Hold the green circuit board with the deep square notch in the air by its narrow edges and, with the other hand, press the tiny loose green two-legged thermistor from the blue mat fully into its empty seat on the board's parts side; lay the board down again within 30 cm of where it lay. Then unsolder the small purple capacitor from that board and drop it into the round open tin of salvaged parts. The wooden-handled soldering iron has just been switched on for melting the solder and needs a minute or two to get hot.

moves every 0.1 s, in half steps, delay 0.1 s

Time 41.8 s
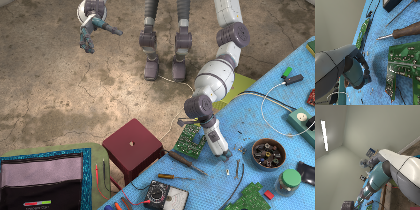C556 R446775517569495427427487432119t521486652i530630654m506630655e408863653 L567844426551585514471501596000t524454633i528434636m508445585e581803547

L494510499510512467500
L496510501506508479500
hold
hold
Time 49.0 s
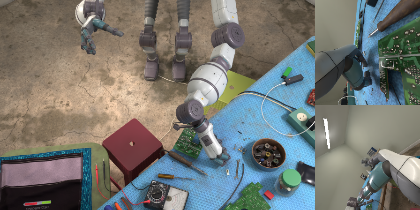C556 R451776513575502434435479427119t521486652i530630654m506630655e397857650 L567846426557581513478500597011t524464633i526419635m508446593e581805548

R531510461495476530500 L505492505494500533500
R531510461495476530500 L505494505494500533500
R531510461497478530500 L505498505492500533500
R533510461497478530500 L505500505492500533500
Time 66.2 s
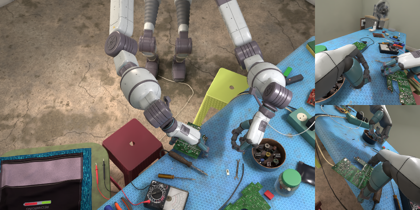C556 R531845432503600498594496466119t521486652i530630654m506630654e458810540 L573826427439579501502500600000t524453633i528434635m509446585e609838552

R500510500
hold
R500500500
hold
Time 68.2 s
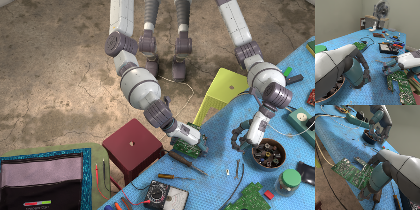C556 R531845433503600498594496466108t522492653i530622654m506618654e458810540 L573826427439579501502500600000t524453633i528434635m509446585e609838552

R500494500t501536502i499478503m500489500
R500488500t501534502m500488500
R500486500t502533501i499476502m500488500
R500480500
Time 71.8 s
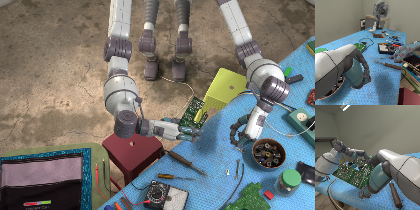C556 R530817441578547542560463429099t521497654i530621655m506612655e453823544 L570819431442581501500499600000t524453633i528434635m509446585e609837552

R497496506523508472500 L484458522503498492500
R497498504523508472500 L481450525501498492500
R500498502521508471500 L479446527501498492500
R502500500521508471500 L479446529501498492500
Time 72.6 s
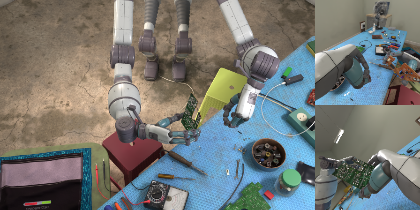C556 R531814441592500539537469413099t521497654i530621655m506612655e458843553 L562801440450586501497497600000t524453633i528434635m509446585e608830548

R503500492521508471500e502536523 L464494508
R505502493523508472500t504532501i499474502m501493499e504538525 L471502505
R505502493523508472500e506538525 L475504502
R507500495521508471500e508538526 L480504500
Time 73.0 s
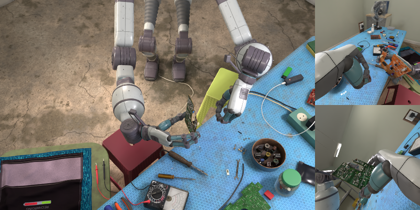C556 R532813439591475532526477406099t521497654i530621655m506612655e458851558 L555800442451587501496497600000t524453633i528434635m509446585e606831547

R507500495521508471500e508536526 L482504501
R507500493523510472500e510534526 L484504501
R507500493521508473500e512532526 L486502501
R507498497513504482500e509520516 L487502502
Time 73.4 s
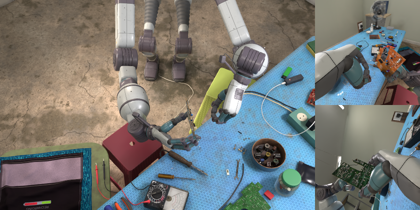C556 R533811437586452520517489402099t522497654i530621655m506612654e460857563 L551800442451587501496497600000t524453633i528434635m509446585e604831547

R502500500505502493500 L490504500
L492502501
Rt501532501 L494502501
hold
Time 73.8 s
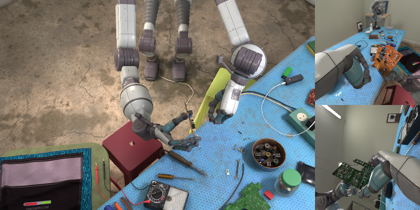C556 R533811437583447517515492401099t522497654i530621655m506612654e460859564 L549801442451587501496497600000t524453633i528434635m509446585e603832546

hold
hold
hold
L483512495500490502500
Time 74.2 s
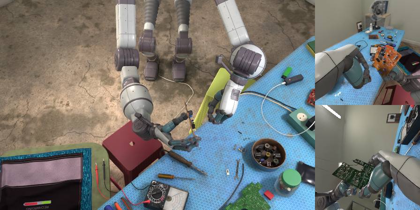C556 R533811437583447517515492401099t521497654i530621655m506612654e460859564 L549801442451587501497497600000t524453633i528434635m509446585e603832546

L466524488497480506500
L458530486497480508500
L463524489497484508500
L471518493497490504500
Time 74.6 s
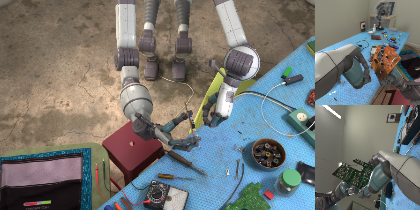C556 R533811437583447517515492401099t521497654i530621655m506612654e461859564 L542805440447585494485498599000t524453633i528434635m509446585e598838548

L477512494
L481506495
L484506497
L490504498
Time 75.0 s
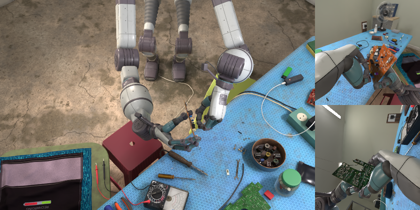C556 R533811437583447517515492401099t521497654i530621655m506612654e460859564 L537808438447584492482498598000t524453633i528434635m509446585e596839547

L494502499
L494500499
L496502499
L498502500
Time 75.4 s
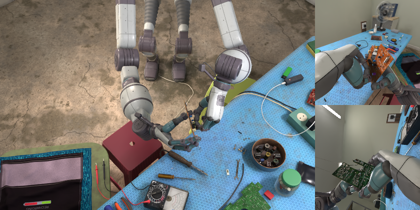C556 R533811437583447517515492401099t521497654i530621655m506612654e461859564 L535808438447584492482498598000t524453633i528434635m509446585e595839547

hold
hold
L498500502
L496502501
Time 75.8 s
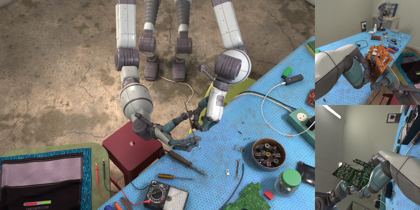C556 R533811437583447517515492401099t521497654i530621655m506612654e461859564 L535809438447584492482498598000t524453633i528434635m509446585e595839547

L496502501
L496500499
L496500499
hold
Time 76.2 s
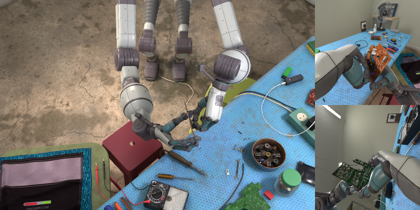C556 R533811437583447517515492401099t521497654i530621655m506612654e461859564 L534809438447584492482498598000t524453633i528434635m509446585e594839547

L500502502
hold
L500500500
hold
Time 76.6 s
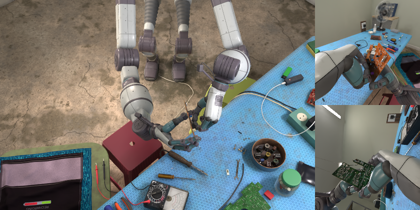C556 R533811437583447517515492401099t521497654i530621655m506612654e460859564 L534809438447584492482498598000t524453633i528434635m509446585e594840547

hold
hold
hold
L498502500
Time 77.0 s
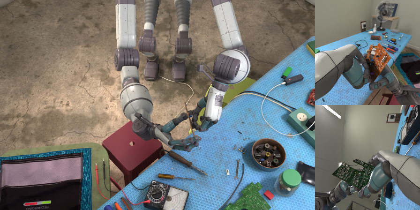C556 R533811437583447517515492401099t521497654i530621655m506612654e460859564 L534809438447584492482498598000t524453633i528434635m509446585e594839547

L498502498
L498502498
L498500498
L498500500
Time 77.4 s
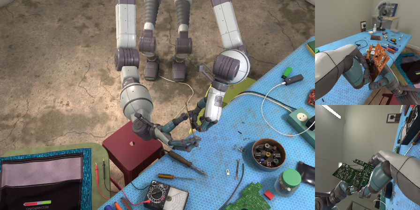C556 R533811437583447517515492401099t521498654i530621655m506612654e461859564 L534809438447584492482498598000t524454633i528435635m509446585e594840547

hold
Lt501497499
hold
Lm500499499
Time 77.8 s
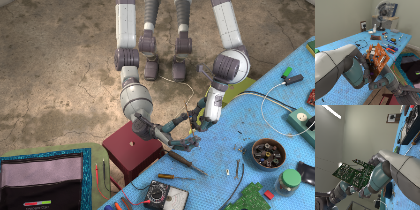C556 R533811437583447517515492401099t521497654i530621655m506612654e460859564 L534809438447584492482498598000t524454633i528435635m509446585e594840547

hold
Lm500500499
Lm500500499
hold
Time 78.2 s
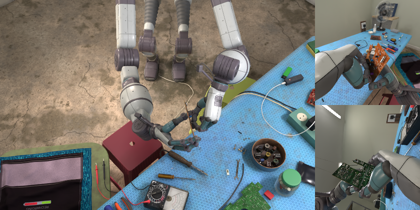C556 R533811437583447517515492401099t521497654i530621655m506612654e460859564 L534809438447584492482498598000t524454633i528435635m509445584e594840547

L498500500
hold
L498502502
hold
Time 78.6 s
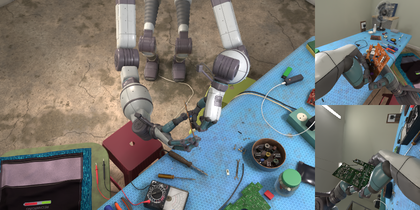C556 R533811437583447517515492401099t521497654i530621655m506612654e460859564 L534809438447584492482498598000t524454633i528435635m509445583e594840547

hold
L498500500
hold
hold
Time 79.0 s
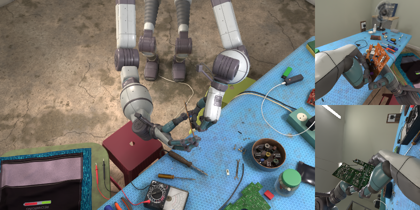C556 R533811437583447517515492401099t521497654i530621655m506612654e460859564 L534809438447584492482498598000t524454633i528435635m509445583e594840547

L500502500497496508500
L500502500496492513500
L502502502495492517500
L500502502495492517500
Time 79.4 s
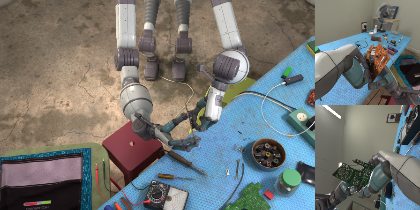C556 R533811437583447517515492401099t521497654i530621655m506612654e460859564 L534809438442581488479499598000t524454633i528435635m509445583e593844550

Rt503531501 L500504502495492515500
L498502500496494511500
L498502500497496506500
hold
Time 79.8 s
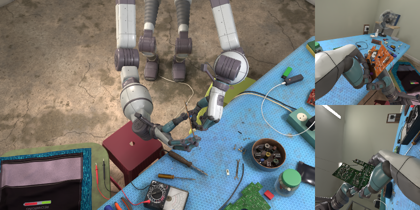C556 R533811437583447517515492401099t521497654i530621655m506612654e460859564 L533809438435574482474500597000t525453633i528434635m509445583e592849552

hold
hold
Lm500500501
hold
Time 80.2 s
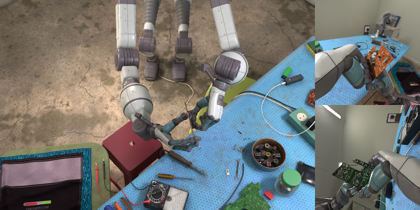C556 R533811437583447517515492401099t521497654i530621655m506612654e461859564 L533809438435574482473501596000t525453633i528434635m509445583e592849553

hold
Lt500499500i500501500
Lt499500500i500501500m500500499
Lt500501500i500499500
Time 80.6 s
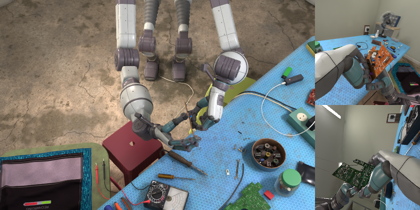C556 R533811437583447517515492401099t521497654i530621655m506612654e461859564 L533809438435574482473501596000t524453633i528435635m509445584e592849553

hold
Lt501502500i500498500
Lt500502500i499498500
Lt500506500i499494500m500500501
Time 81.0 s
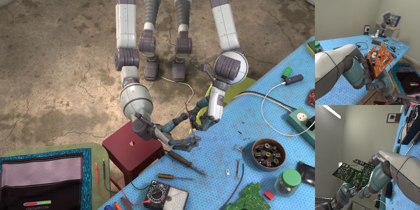C556 R533811437583447517515491401099t521497654i530621655m506612654e461859564 L533809438435574482473500596000t525455633i528433635m509445583e592849553

Lt500507500i499492500m500500503
Lt500505500m500499504
Lt500503500m500500507
Lm500501506
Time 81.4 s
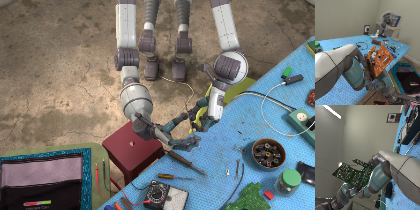C556 R533811437583447517515491401099t522497654i530621655m506612654e461859564 L533809438435574482473500596006t524461633i527425635m509445588e592849553

Lm500500503
Lm500500502
Lt500501501
hold
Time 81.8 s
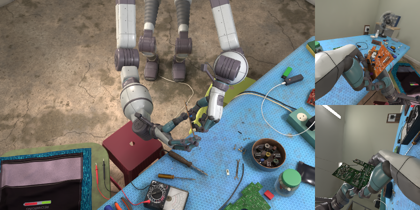C556 R533811437583447517515491401099t522497654i530621655m506612654e461859564 L533809438435574482473500596006t524461633i527425635m509445592e592849552

L504498503
L508498503
L510498502
L510498500t500499500
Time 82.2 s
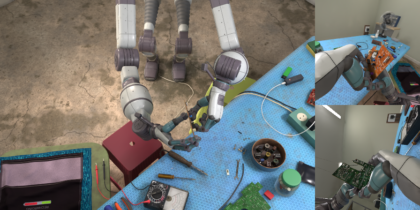C556 R533811437583447517515491401099t522497654i530621655m506612654e461859564 L534809439435574482473501596006t524462634i527425635m509446592e593849553

L510498502t500498500
L508498501t500497500
hold
hold
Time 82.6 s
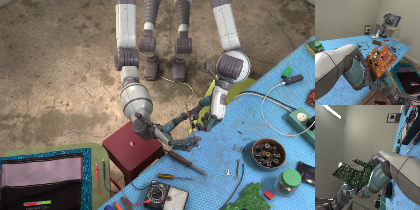C556 R533811437583447517515492401099t522497654i530621655m506612654e461859564 L536809439435574482473501596004t524460634i527425635m509446592e594848553

hold
L508498501
L517494505
L525490509497506495500
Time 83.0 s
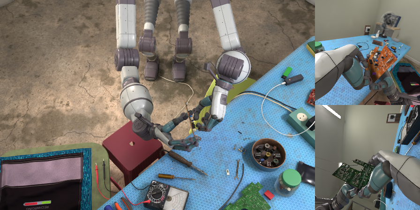C556 R533811437583447517515492401099t522497654i530621655m506612654e461859564 L537808439435574482473501596003t524459634i527425635m509446592e595848553

L528486513494512487500
L529482517491516480500
L527480521490520478500
L526480523488524476500
